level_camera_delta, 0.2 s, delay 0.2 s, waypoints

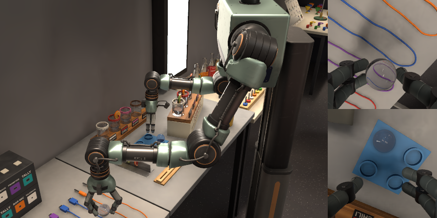R -62 879 1432, -5 100 0, 0 0 -100, 53, tips 0 -36 145, 12 35 146, -12 35 146. L -196 859 867, 0 100 -1, 100 0 -3, 35, tips 0 26 146, 12 -26 146, -12 -26 146. Base. Camera 970, 0 48 88, 100 0 0

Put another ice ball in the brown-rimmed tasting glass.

R547511497499501495501t500499500i500501500m500501500 L500500500500500500486t500496499i500504499m500504499 B500500500
